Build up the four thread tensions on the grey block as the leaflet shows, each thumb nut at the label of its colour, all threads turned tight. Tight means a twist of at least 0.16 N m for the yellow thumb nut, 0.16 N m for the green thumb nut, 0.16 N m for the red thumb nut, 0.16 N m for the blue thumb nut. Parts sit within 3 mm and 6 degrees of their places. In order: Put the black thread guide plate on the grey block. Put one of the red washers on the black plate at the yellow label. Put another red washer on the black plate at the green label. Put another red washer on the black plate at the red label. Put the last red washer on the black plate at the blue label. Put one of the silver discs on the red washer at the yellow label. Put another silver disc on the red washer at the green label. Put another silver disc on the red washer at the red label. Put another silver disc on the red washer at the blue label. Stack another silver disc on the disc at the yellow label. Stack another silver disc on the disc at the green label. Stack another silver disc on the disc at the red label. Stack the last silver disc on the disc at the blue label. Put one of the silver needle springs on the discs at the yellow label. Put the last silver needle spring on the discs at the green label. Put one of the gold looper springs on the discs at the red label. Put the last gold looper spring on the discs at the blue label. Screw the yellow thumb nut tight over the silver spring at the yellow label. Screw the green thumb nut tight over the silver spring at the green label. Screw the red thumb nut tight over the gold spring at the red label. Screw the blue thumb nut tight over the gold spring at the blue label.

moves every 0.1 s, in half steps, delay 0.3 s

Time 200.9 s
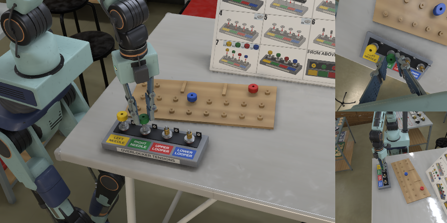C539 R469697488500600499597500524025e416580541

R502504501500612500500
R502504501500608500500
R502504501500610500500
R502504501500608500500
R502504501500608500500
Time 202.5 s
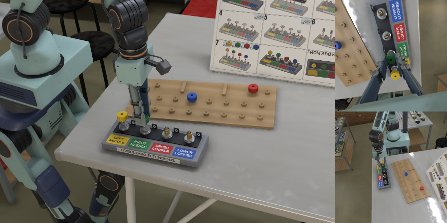C539 R468697488500600500469500405025e423581548

hold
hold
R500502500500484500500
R502502501500444500500
R502502501500412500500
R500500500501400498500
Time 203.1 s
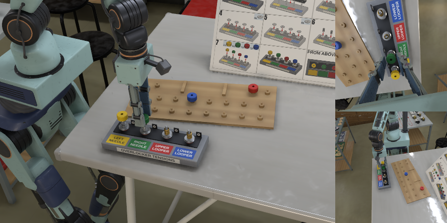C539 R468697488500600500469500405033e423581548

R500500500500396500500
R500500500500398500500
R500500500500396500500
R501500498501396498500
R500500500501398498500
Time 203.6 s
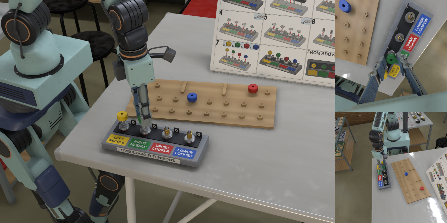C539 R469697488500600500543500410033e420581545

R500500500500396500500
R500500500500398500500
R500500500500398500500
R500500500500398500500
R500500500500396500500
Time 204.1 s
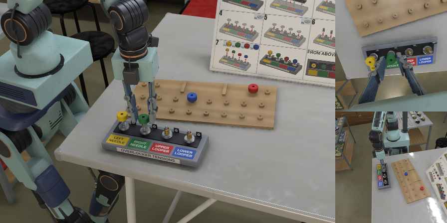C539 R469697488500600500599500487033e417580542

R500500500500398500500
R500500500500398500500
R500500500501398498500
R500500500501398498500
R500500500500398500500
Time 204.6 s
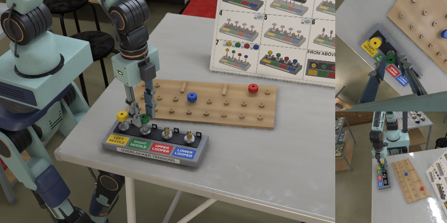C539 R469697488500600500566500575033e415580539

R500500500500398500500
R500500500500398500500
R500500500500398500500
R500500500500398500500
R500502500500396500500
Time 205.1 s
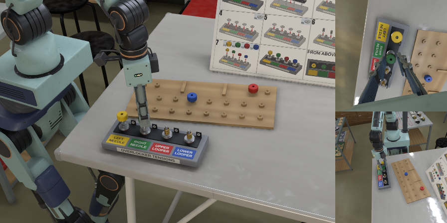C539 R469697488500600500474500597033e413580537

R500500500500398500500
R500500500501396498500
R500500500501398498500
R500500500500396500500
R500500500500412500500
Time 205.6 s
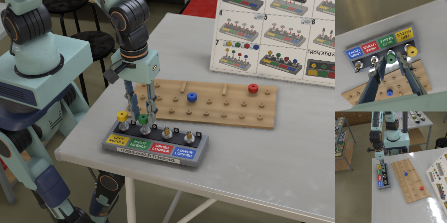C539 R469697488500600500405500532033e411580534

R500500500500454500500
hold
hold
R500500500500502500486
hold
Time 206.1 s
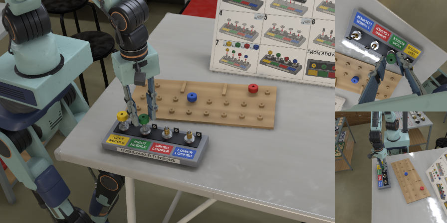C539 R469697488500600500410500456033e409580532

hold
hold
hold
hold
R500500500500516500500
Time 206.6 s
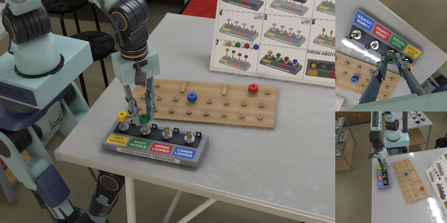C539 R469697488500600500410500456026e409580532

R500500500500556500490
R500500500498588499500
R500500500498602499500
R500500500500602500500
R500500500500604500500
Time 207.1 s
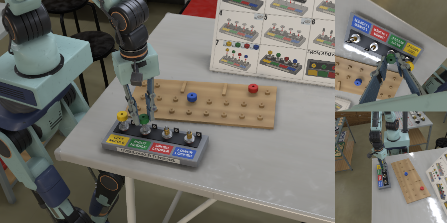C539 R469697488500600500404500473025e409580532

R500500500500602500500
R500500500500602500500
R500500500500602500500
R502500501500602500500
R502500501500602500500
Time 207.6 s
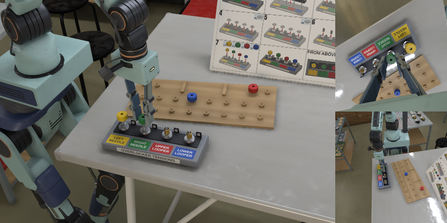C539 R469697488500600500418500558025e411580535

R502500501500602500500
R502500501500604500500
R502500501500604500500
R502500501500604500500
R502500501500602500500
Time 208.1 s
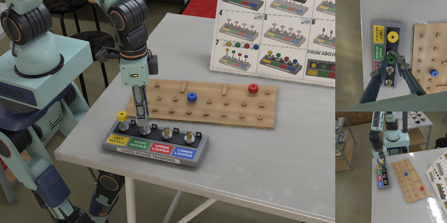C539 R469697488500600500511500599025e413580537

R502500501500604500500
R502500501500604500500
R502500501500602500500
R502500501500602500500
R502500501502604501500
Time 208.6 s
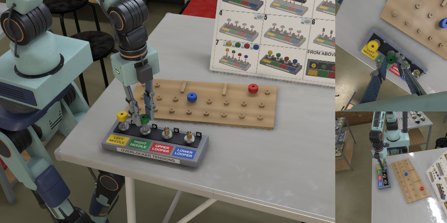C539 R469697488500600500589500545025e416580540

R502500501502602501500
R502500501502604501500
R502500501500602500500
R502500501502602501500
R502500501502604501500
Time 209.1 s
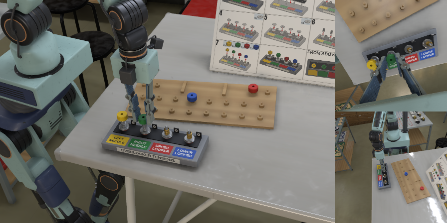C539 R469697488500600500587500451025e418580542

R502500501502604501500e518504517
R502500501500604500500
R502500501500588500500
R502500501502544501500
hold
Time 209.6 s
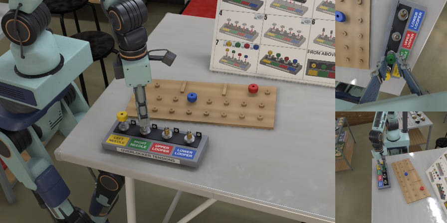C539 R469698488500600500508500400025e421581546

R502500501500502500500
hold
hold
R502500501500498500510
R502500501500498500508
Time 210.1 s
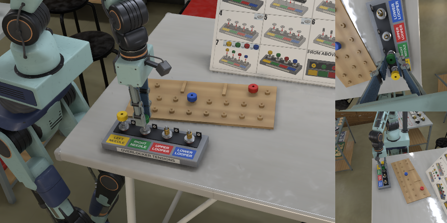C539 R469698488500600500468500405025e423582548

hold
hold
R498500499500484500500
R500500500500444500500
R500500500500410500500
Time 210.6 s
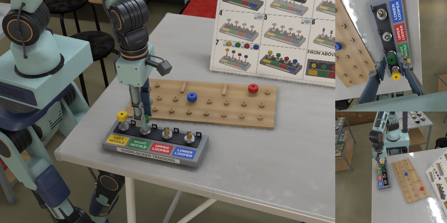C539 R469698488500600500468500405033e424582548

R500500500500398500500
R498500499500396500500
R500500500501396498500
R500500500501396498500
R500500500500398500500
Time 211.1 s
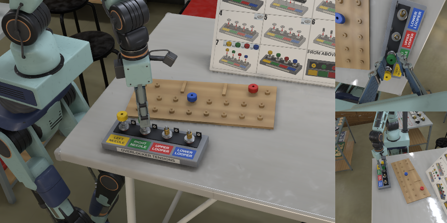C539 R469698488499600500525500403033e421581545

R500500500500400500500
R500500500500398500500
R498500499500398500500
R500500500500396500500
R500500500500396500500
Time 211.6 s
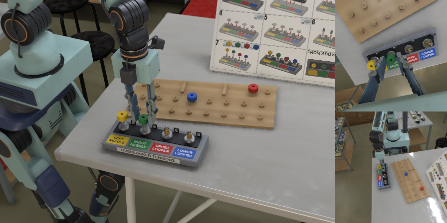C539 R469698488500600500595500467033e418580542

R500500500500396500500
R500500500500398500500
R500500500500396500500
R500500500501398498500
R500500500500398500500
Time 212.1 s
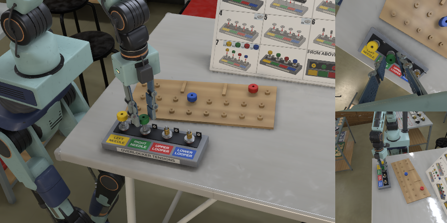C539 R469698488500600500580501560033e416580540

R500500500500396500500
R500500500500398500500
R498500499500396500500
R500500500500398500500
R500500500500398500500
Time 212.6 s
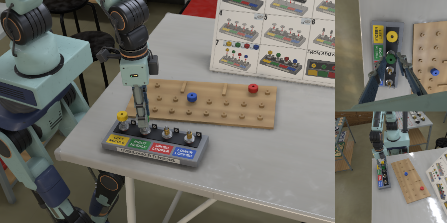C539 R469698488500600500494500600033e413580537

R500500500500400500500
R500500500500398500500
R500500500500398500500
R500500500500398500500
R500500500500396500500
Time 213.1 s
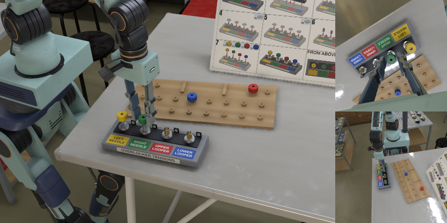C539 R469698488500600500414500550033e411580534

R500500500500414500500
R500500500500454500500
hold
hold
R500500500500500500486
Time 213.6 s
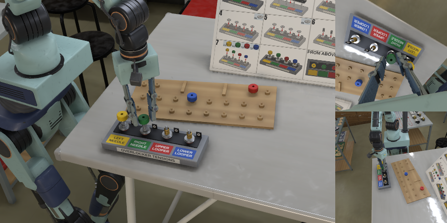C539 R469697488500600500408500460033e409580532

hold
hold
hold
hold
hold
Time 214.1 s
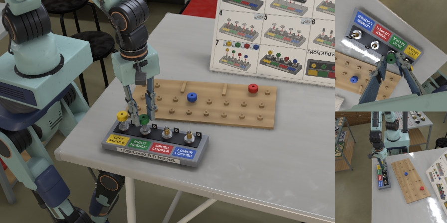C539 R469697488500600500411500455026e409580532

R500500500500518500490
R500500500500558500500
R500500500500588500500
R500500500500602500500
R500500500500602500500
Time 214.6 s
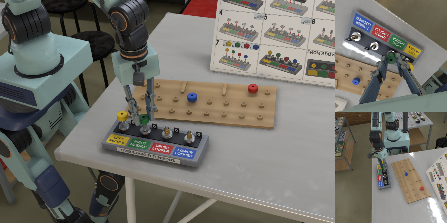C539 R469698488500600500406500465025e409580532

R502500501500604500500
R502500501500604500500
R502500501500604500500
R502500501500604500500
R502500501500602500500
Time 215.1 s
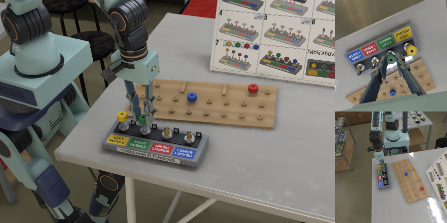C539 R469698488500600500418500557025e411580534

R502500501500604500500
R502500501500606500500
R502500501500602500500
R502500501500602500500
R502500501500604500500
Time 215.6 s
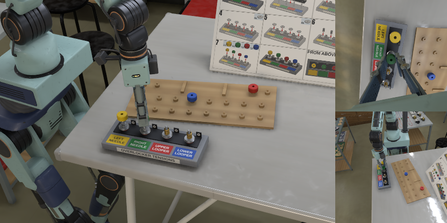C539 R469698488500600500502500600025e413580537

R502500501500602500500
R502500501500602500500
R502500501500604500500
R502500501500602500500
R502500501500604500500
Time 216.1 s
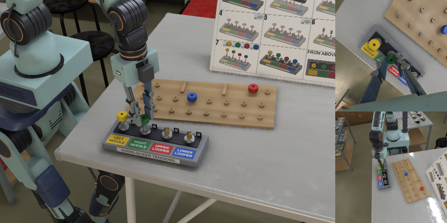C539 R469698488500600500578500563025e415580539

R502500501502604501500
R502500501502602501500
R502500501502602501500
R502500501500602500500
R502500501502602501500
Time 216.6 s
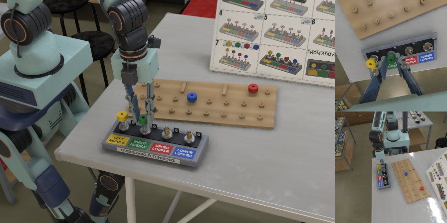C539 R469698488500600500591500460025e418580542

R502500501502604501500
R502500501502602501500
R502500501500602500500e520506518
R502500501500586500500
R502500501500548500500
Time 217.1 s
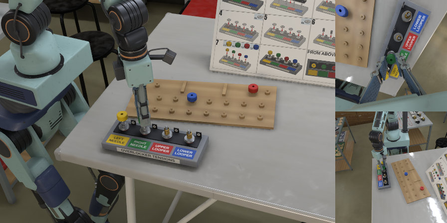C539 R469698488500600500517500402025e420581545

hold
hold
R502500501500500500510
R502500501500500500508
hold
